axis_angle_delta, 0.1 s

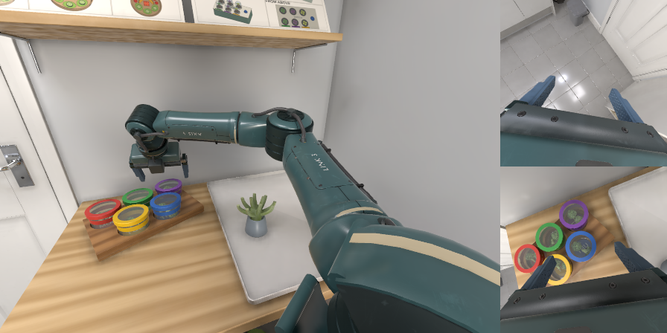R 622 -368 1018, 42 -33 -85, -64 -77 -1, 110. L 563 550 997, 53 9 -84, 16 -99 0, 101. Base. Head -53 24. Camera 85 -74 1293, 55 -73 -41, -80 -60 0

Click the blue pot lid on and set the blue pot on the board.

right position: -0.4 0.1 0.6; rotation: 0.80 0.60 0.00 0.5
left position: 0.0 0.0 0.0
base: 0.0 0.0 0.0
head: 0.2 0.0
